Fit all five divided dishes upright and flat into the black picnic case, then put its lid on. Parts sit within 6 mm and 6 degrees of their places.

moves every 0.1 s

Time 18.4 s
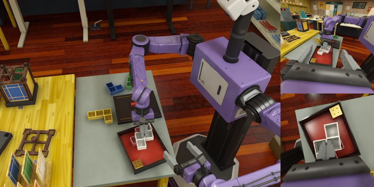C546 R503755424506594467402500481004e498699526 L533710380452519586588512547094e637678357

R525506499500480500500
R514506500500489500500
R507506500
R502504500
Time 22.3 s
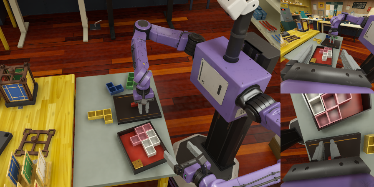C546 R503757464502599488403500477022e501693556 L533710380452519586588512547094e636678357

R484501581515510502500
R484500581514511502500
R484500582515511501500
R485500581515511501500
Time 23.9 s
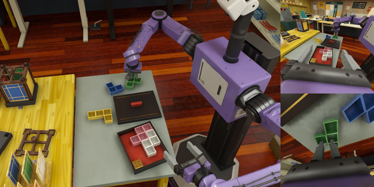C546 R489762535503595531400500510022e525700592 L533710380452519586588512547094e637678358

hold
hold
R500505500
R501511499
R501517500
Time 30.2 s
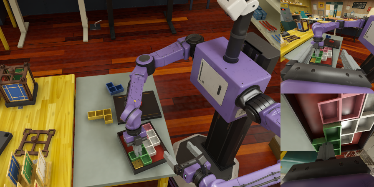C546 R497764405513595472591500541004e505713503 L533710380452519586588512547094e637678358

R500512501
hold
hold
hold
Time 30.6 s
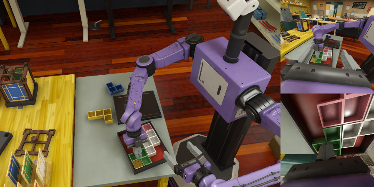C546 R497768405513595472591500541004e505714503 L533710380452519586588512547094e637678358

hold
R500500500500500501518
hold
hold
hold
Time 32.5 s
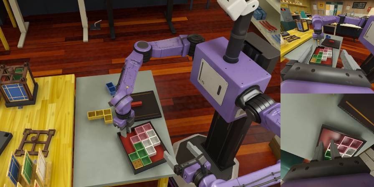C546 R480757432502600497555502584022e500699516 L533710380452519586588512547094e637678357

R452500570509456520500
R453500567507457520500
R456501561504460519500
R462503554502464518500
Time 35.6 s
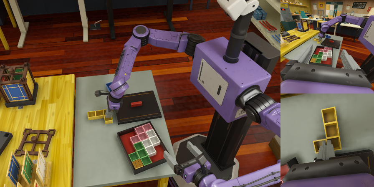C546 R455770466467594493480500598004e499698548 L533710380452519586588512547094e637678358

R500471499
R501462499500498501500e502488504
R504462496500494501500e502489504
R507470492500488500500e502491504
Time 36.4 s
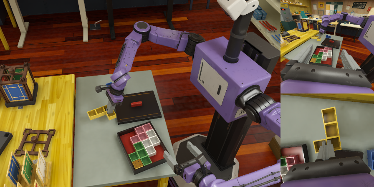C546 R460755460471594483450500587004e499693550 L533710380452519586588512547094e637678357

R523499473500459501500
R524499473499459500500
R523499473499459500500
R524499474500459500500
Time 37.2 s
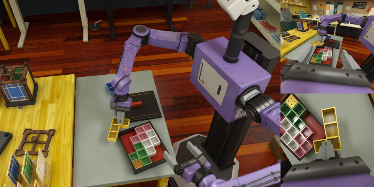C546 R476755442497594466400500508004e498695542 L533710380452519585588512547094e637678357

R522501478499462500500
R520503480499466500500
R515504485500474501500
R510505490500481501500
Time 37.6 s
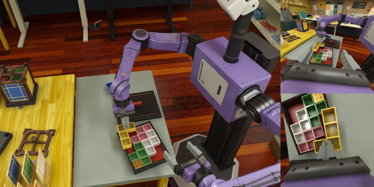C546 R482756435511594468405500468004e498696534 L533710380452519585588512547094e637678357

R506506495
R503506498499495500500
R501505499
hold
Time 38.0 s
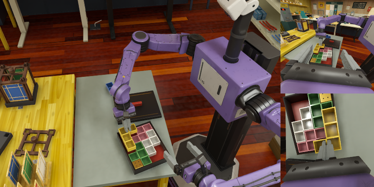C546 R484758434514594469409500459004e498697532 L533710380452519586588512547094e637678357

R500501500
hold
hold
R500503501
R500506501
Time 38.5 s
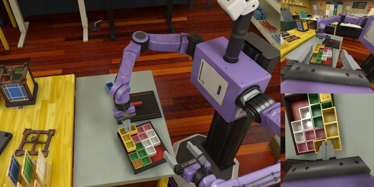C546 R484758434514594469409500459004e497698532 L533710380452519586588512547094e637678357

R500511501
R500514500
R500517500
R500518500
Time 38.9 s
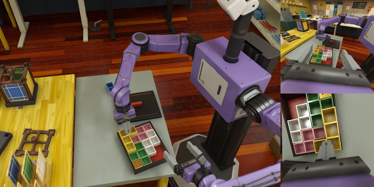C546 R484763434514594469409500459004e497700532 L533710380452519586588512547094e637678357

R500516500
R499511500
R500506501
R500502501
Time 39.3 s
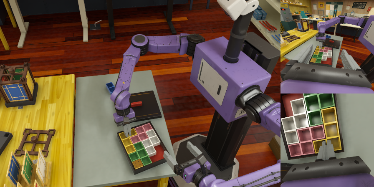C546 R484768434514594469409500459004e497702531 L533710380452519586588512547094e637678357

hold
hold
R500501500500500500518
hold
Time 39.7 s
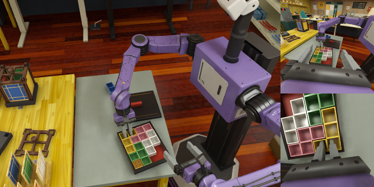C546 R484768434514594469409500459022e497702532 L533710380452519586588512547094e637678357

hold
R500500500
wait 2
R500495500
R500489500
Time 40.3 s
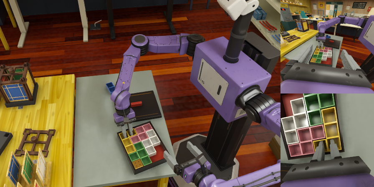C546 R484767434514594469409500459022e497702531 L533710380452519586588512547094e637678357

R500479501500501500500
R499472503500502500500
R496473512500506500500
R493479523500512500500
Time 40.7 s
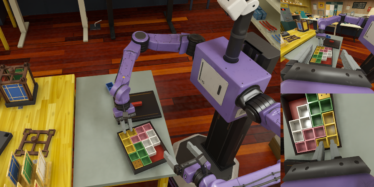C546 R483759436512594468407500463022e497698533 L533710379452519586588512547094e637678357

R487488540500521500500
R482494554500528500500
R477498567501534500500e511501563
R475499574501538500500
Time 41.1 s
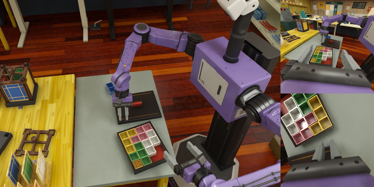C546 R478757451503594466401499489022e499696550 L533710380452519586588512547094e637678357

R474500577501541499500
R474500579500542499500
R474500580501542500500
R475501581501541500500
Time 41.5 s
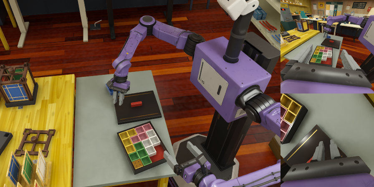C546 R468756481486594469409500542022e508697572 L533710380452519586588512547094e637678357

R474501581501541500500
R475502580501541499500
R476502575501538499500
R480505568501534499500
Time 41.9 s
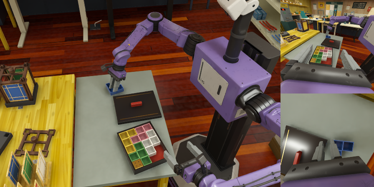C546 R460757507474594479437501578022e519700587 L533710380452519586588512547094e637678357

R484507553501527500500
R489509537501519500500
R494510521501511500500
R497509510
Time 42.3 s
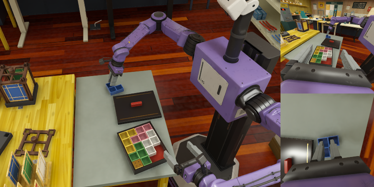C546 R456760519471594485455500589022e525702592 L533710380452519586588512547094e637678357

R499507503
R499505501
hold
R500501500
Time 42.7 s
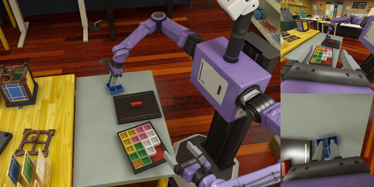C546 R456762519471594486456500590022e525702592 L533710380452519586588512547094e637678357

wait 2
R500502499
R499504498
R499507498
R499509499
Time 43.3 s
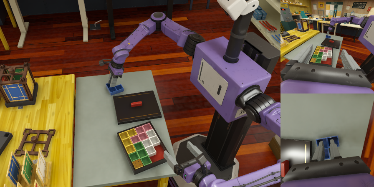C546 R456762519470594486456500590022e524702592 L533710380452519586588512547094e637678357

R499514500
R499518500
R499518500
R499513500
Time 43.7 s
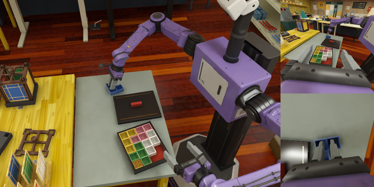C546 R455767519471595486456500590022e523703591 L533710380452519585588512547094e637678357

hold
R500503500
hold
R500500500500500500478
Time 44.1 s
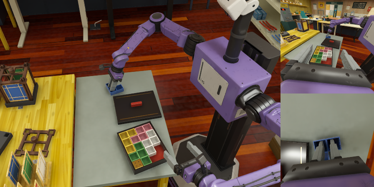C546 R455770519470594486456500590022e523703591 L533710380452519586588512547094e637678357

hold
hold
hold
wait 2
R501493500
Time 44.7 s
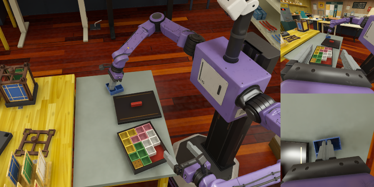C546 R455770519471594486456500590004e523703591 L533710380452519586588512547094e637678357

R501485499
R501472499
R502463497500499500500
R506463489500496500500
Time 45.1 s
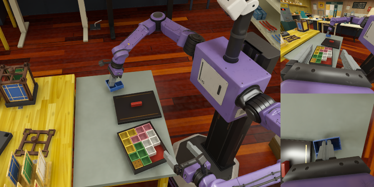C546 R455762518471594486456500590004e524702591 L533710380452519586588512547094e637678357

R511470478500492500500
R520483463500486500500
R528492449500480500500e482496483
R535497438500476500500
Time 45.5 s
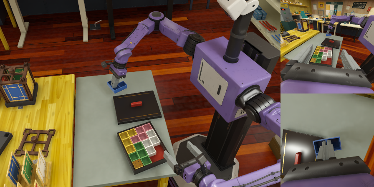C546 R462755505473594481441499581004e521700589 L533710380452519585588512547094e637678357

R539499431500474499500
R541500427500473499500
R541500426499472500500
R542500426499471500500
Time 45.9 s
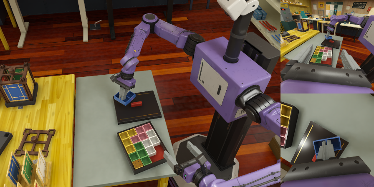C546 R476755481481595474419499558004e511697577 L533710380452519585588512547094e637678358

R542499426499471500500e472493451
R543499427499472500500e473497443
R542500427499472500500
R542500427499472500500
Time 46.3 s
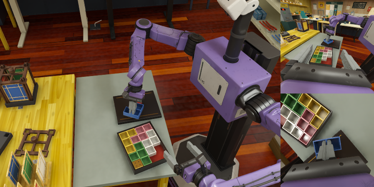C546 R488755460489595470405499533004e502695560 L533710380452519585588512547094e637678357

R542500427500472500500
R542499427500472500500
R543499427499472500500
R542499427499472499500
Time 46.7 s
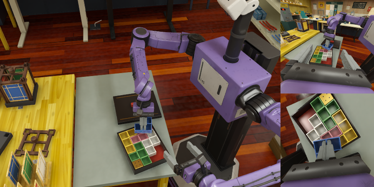C546 R502755435499595468400500500004e498694536 L533710380452519585588512547094e636678357

R541500428499472499500
R538501433499474500500
R535502441499477500500
R527504455499482500500
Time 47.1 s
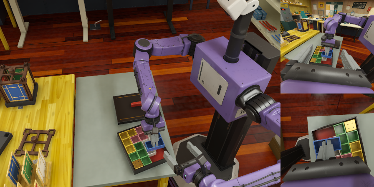C546 R515755412510595470405500470004e501695512 L533711380452519585588512547094e637678357

R518506469499488500500
R509507482499493500500
R503506492
R501505498
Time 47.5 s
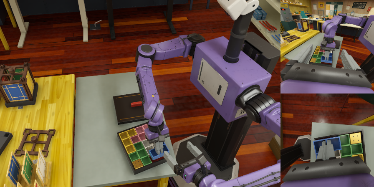C546 R520758404513595470409500459004e505697504 L533710380452519586588512547094e637678357

R500503500
hold
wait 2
R500503500
R500507500
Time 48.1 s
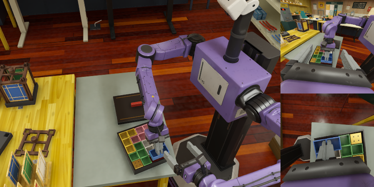C546 R520758404513595470409500459004e505698504 L533710380452519586588512547094e636678357

R500512500
R500515500
R500517500
R500518501
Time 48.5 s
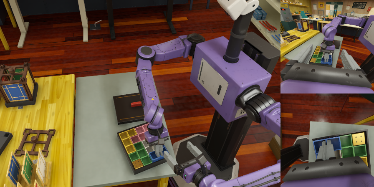C546 R520762404513595470409500459004e505700503 L533710380452519586588512547094e637678357

R500516501
R500511501
R500506500
hold
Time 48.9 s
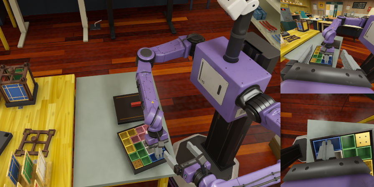C546 R520768404513595470409500459004e504703503 L533710380452519586588512547094e637678357

hold
hold
R500501500500500500518
hold
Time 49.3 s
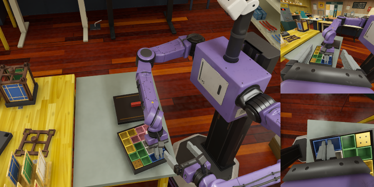C546 R520768404513594470409500459020e505703503 L533710380452519586588512547094e636678357

hold
hold
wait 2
R500493501
R500486501
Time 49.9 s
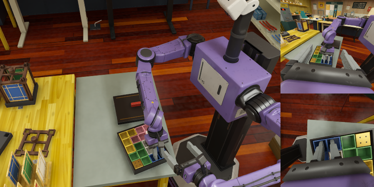C546 R520767404513594470409500459022e505703503 L533710380452519586588512547094e637678357

R500474501500501500500
R499466503500502500500
R496466511500507500500
R492473522500514500520
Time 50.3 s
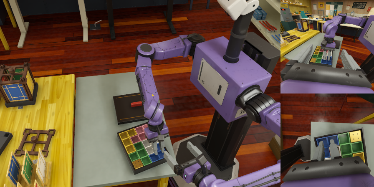C546 R520757406512594469407500464022e504697505 L533710379452519586588512547094e636678357

R487484537500524500500
R481493551501533500500
R477498563501540500500e487492560
R475500570501545500500
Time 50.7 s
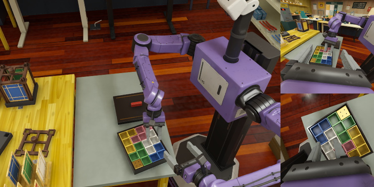C546 R513754423499595468400500501042e499693520 L533711380452519586588512547094e636678357

R474500574501547500500
R474500576501548500500
R474500577501548500500
R474501577501548500500
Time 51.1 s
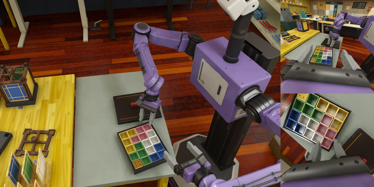C546 R505754445485595472412500547042e499691543 L533710380452519586588512547094e637678357

R474501577501548499500
R475501577501548499500
R477502572501545499500
R480504565501540500500
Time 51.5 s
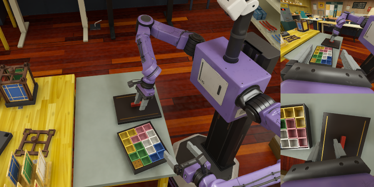C546 R496754473472595485455501589042e504691562 L533710380452519586588512547094e637678357

R484506550501531500500
R489508535501522500500
R494509520501513500500
R497508509
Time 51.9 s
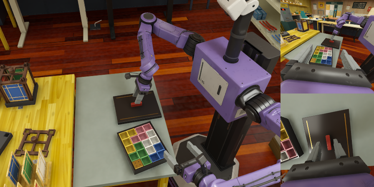C546 R493757484470595492478501598042e508693572 L533710380452519586588512547094e637678357

R499506503501502500500
R499504501
hold
hold
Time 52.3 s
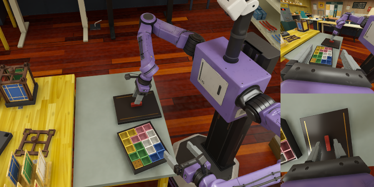C546 R492758485470595493479500598042e508693572 L533710380452519586588512547094e637678358

hold
R500505500e499506500
R500512500
R500520500
R500524500
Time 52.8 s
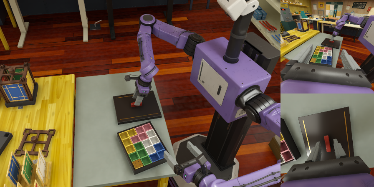C546 R492761485469595493479500598042e507695571 L533710380452519586588512547094e637678358

R500522500
R500515500
hold
R500503500
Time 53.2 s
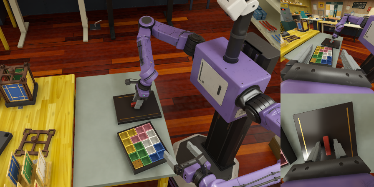C546 R492767485470595493479500598042e507697571 L533710380452519585588512547094e637678358

hold
R500500500500500500460
R500500500500500500460
R500500500500500500479
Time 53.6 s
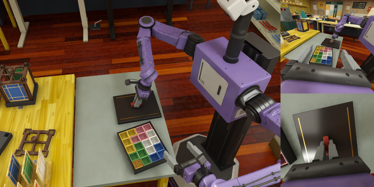C546 R492767485470595493479500598015e507698571 L533710380452519586588512547094e637678358

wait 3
R500493500
R500485500
R500471500
R501462498500498500500
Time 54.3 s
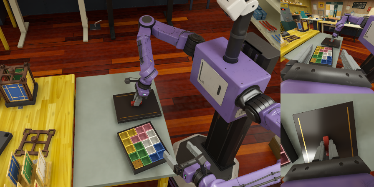C546 R492764485470595493479500598015e507696571 L533710380452519586588512547094e637678358

R502461493500494500500
R502469486500489500500
R503482475500482500500
R503491466500476500500
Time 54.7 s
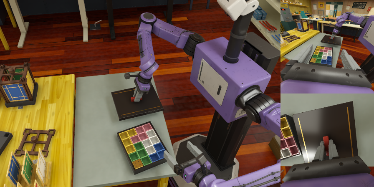C546 R493753481471595490468500595015e507692570 L533710380452519586588512547094e637678358

R505497459500470500500
R506498455500466500500
R507499453499464500500
R507499452499464500500
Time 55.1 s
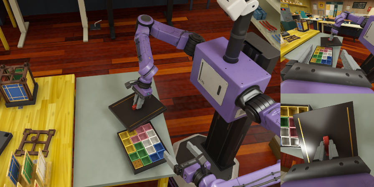C546 R494752466477595481436500576015e503690560 L533710380452519585588512547094e637678358

R507499452499464500500
R507499453499464501500
R508499453499464501500
R508499453499463500500e492507463
